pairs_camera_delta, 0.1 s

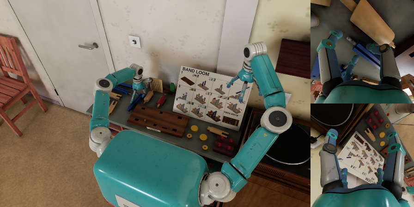R 417 -64 1077, 8 69 72, -89 -27 36, 126, tips 0 -73 123, 72 0 123, 0 72 123, -72 0 123. L -105 -60 1591, 7 71 70, 84 34 -42, 30, tips 0 22 123, 62 0 124, 0 -22 123, -98 0 107. Base. Camera 1125, -8 -69 -72

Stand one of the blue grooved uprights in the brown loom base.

R: position x=+0 y=+0 z=+0 rotation rx=+0.1 ry=+0.0 rz=+0.0 | L: position x=+1 y=+8 z=+7 rotation rx=+0.0 ry=+0.1 rz=+0.0 grip=-1 thumb thumb_x=+0 thumb_y=+0 thumb_z=+0 index index_x=+1 index_y=+0 index_z=+0 middle middle_x=+0 middle_y=+1 middle_z=+1 ring ring_x=-2 ring_y=+0 ring_z=-2 | base forward=+0 left=+0 turn_left=+0.0
